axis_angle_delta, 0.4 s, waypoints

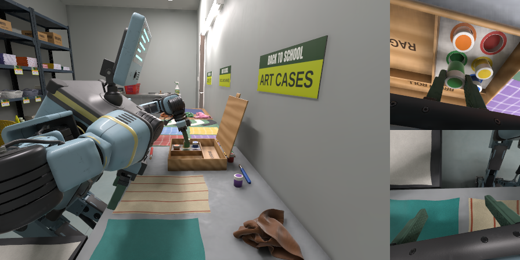R 265 -284 90, -43 -14 -89, -29 96 -1, 110. L 425 287 79, 29 4 -96, -9 100 1, 34. Base. Camera 502 -789 398, -3 97 -23, 100 3 2

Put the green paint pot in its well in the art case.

right position: 0.0 0.0 0.0
left position: -0.1 0.0 -0.8; rotation: 0.67 0.04 0.75 0.1; gripper: 3.1
base: 0.0 0.0 0.0
